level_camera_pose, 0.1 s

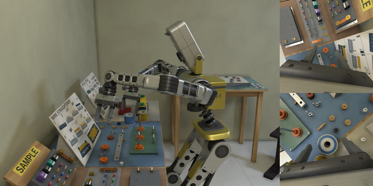R -88 636 1790, -22 91 -36, -85 0 52, 100. L -188 495 1255, -22 91 -36, -85 0 52, 59. Base. Camera 733, -1 28 96, 100 2 0
R478659697478591464415500552100 L453624564478591464415500552059 B500500500

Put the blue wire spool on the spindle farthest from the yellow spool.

R478662697
